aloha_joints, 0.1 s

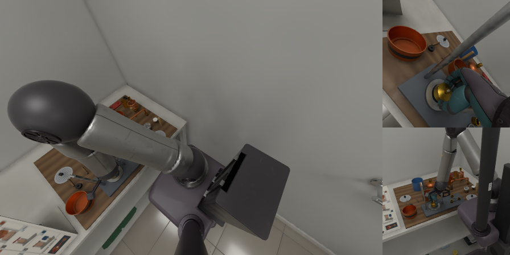R joints -34 36 3 127 -135 22 151, 409 221 827, -1 -7 -100, 96 29 -3, 41, tips 15 20 124, 21 77 126, 3 75 125, -12 69 122, -27 71 109. Torso joints 676. Base. Camera -19 100 1545, 30 -42 -86, -81 -58 0
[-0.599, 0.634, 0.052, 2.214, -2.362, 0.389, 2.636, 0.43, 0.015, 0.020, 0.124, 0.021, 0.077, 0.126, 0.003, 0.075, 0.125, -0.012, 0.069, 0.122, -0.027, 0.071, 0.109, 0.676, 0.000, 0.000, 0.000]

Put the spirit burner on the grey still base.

[-0.597, 0.641, 0.062, 2.218, -2.374, 0.417, 2.649, 0.28, 0.016, 0.047, 0.117, 0.020, 0.059, 0.122, 0.004, 0.065, 0.123, -0.013, 0.069, 0.122, -0.027, 0.071, 0.109, 0.676, 0.000, 0.000, 0.000]
